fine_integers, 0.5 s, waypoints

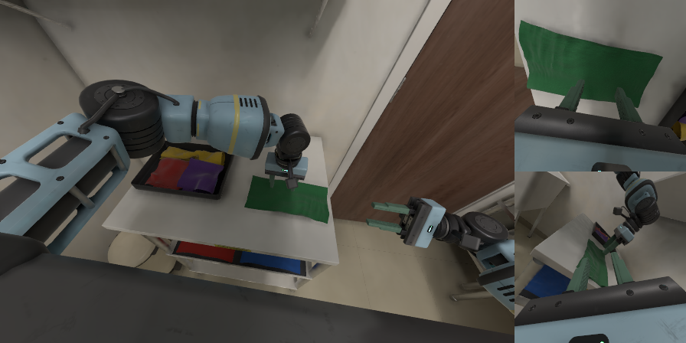R 420 -258 110, 9 99 -6, 51 1 86, 39. L 512 -23 64, 3 -1 -100, 8 100 -1, 56. Base. Head 8 50. Camera 177 11 517, 64 9 -76, 15 -99 0
41997,-25848,10952,-6418,-19964,-19233,3950,51166,-2264,6448,1231,31041,-177,5632,0,0,0,1461,8665

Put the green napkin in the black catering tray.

41994,-25837,10946,-6418,-19960,-19236,3950,51486,-4338,1264,143,31342,-5,5633,-3,-12,0,1461,8665
